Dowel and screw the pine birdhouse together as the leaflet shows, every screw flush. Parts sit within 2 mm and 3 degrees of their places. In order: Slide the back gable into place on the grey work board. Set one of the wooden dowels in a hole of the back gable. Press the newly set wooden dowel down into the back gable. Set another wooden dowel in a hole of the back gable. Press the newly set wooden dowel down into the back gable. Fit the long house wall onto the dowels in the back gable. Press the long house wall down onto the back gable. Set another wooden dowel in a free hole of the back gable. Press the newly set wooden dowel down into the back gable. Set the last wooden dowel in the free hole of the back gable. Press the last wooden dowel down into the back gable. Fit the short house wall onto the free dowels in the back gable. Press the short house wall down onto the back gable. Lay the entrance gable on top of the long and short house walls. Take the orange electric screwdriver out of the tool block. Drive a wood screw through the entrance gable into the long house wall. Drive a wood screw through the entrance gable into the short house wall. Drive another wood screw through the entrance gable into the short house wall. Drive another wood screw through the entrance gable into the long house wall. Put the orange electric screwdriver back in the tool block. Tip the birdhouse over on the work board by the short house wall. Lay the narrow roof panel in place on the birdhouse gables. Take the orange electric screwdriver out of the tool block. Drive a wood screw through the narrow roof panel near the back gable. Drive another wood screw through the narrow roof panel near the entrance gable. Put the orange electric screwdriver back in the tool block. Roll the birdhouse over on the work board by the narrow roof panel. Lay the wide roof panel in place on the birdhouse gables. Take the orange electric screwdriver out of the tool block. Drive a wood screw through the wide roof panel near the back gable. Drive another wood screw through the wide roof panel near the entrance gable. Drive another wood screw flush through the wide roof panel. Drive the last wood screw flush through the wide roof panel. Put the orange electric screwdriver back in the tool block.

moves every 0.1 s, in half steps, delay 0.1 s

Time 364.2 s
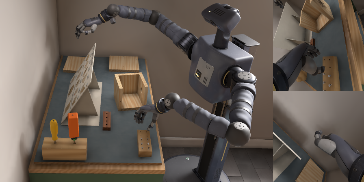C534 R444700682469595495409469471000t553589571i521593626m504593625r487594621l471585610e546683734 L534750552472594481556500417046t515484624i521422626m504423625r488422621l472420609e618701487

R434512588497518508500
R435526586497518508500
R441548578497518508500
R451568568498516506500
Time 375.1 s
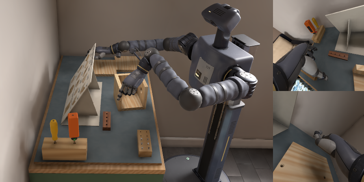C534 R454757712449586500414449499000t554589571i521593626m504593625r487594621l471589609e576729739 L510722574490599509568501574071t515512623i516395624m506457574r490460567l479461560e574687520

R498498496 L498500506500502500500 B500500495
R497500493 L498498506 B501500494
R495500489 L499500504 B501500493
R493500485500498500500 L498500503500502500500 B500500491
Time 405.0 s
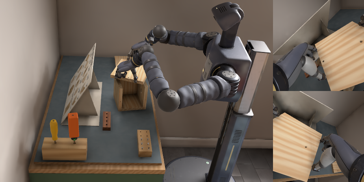C534 R522723658496599486406500533063t511492623i516596626m506543575r490540566l478539560e564710727 L506723610504599512595500470064t513508622i515402626m506457574r490460567l479461560e553692522

R539500457497540500500e464390464 L484502515502548501500
R536500457499540502500e468384455 L486502519502550501500
R533500457499540502500i506498501e473388441 L489500522500548500500
R524502463497534500500t507500500e481416442 L495504521501540498500
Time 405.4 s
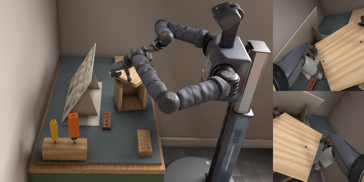C534 R531724651491599488421500561063t512492623i515596626m506543575r490540566l478539560e557689720 L500723611508599510581500441063t513508622i515402626m506457574r490460567l479461560e552695522

R513510475497522500500e487460456 L502514518503528500500
R503512485499510502500e492488474 L505516516502518501500
R499506492e495498489 L509508514
Re500496497 L512500511501506498500
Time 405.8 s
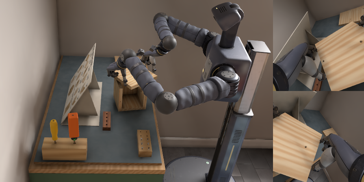C534 R535726646489599490434500575063t512491622i516595626m506543575r490540566l478539560e554679711 L497726613509599508568500427064t513508622i516402626m506457574r490460567l479461560e551697525

Ri506500500
hold
hold
hold
Li506503501
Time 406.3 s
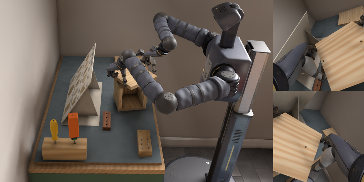C534 R535727646489599490434500575063t512491622i516596626m506543575r490540566l478539560e554678711 L497726613509599508567500426064t514508622i516402626m506457574r490460567l479461560e551697525

hold
Ri505499501
Ri505498501
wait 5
Li506503501
hold
hold
hold
Li506503501
hold
Li506504501
Ri505498501
hold
hold
Li505504502
Ri505499501
Li505505502
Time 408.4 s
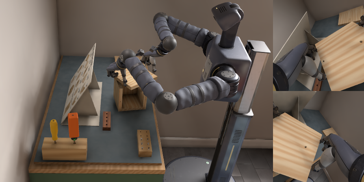C534 R535727646489599490434500575063t512491622i516595626m506543575r490540566l478539560e554678711 L497726613509599508567500426063t514509622i515403626m506457574r490460567l479461560e551697525

Li506505501
Ri505500500 Li506504501
Ri505501500 Li506502501
hold
Ri505502500 Li506502501
Li506502501
Li506501500
Ri505502500 Li506500500
Li506500500
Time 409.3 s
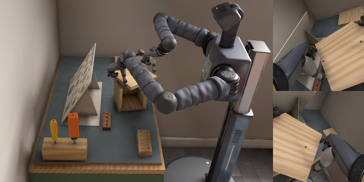C534 R535727646489599490434500575063t512492622i516596626m506543575r490540566l478539560e554678711 L497726613509599508567500426063t514508622i515403626m506457574r490460567l479461560e551697525

hold
hold
hold
L512498511i506502501
hold
Li506503501
Ri506502500
hold
Li506503501
hold
Ri505502500 Li506504502
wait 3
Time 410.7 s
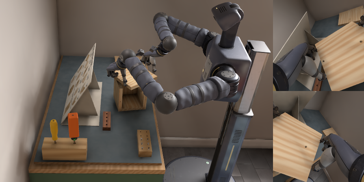C534 R535727646489599490434500575063t512492622i515597626m506543575r490540566l478539560e554678711 L497726613509599508567500426063t514508622i515403626m506457574r490460567l479461560e551697525

hold
Li506503501
Li506502501
Li506501500
hold
Li506500500
R494498495 L512502511
R496504499498500499500 L512508514i506501501
R496510502e504492505 L514514518500506497500i506502501
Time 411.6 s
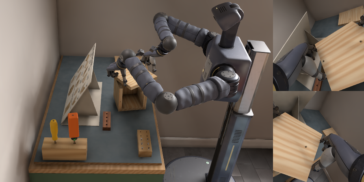C534 R535727646489599490434500575063t512492622i515597626m506543575r490540566l478539560e554678711 L497726613509599508567500426063t514508622i515402625m506457574r490460567l479461560e551697525

R496512499e505482504 L514514515
R500508500e505482504 L510512507502504497500i506503501
R513500507499496502500e511474508 L499508487504502498500
R519488514502492501500e520458517 L493496473503498500500t504500500
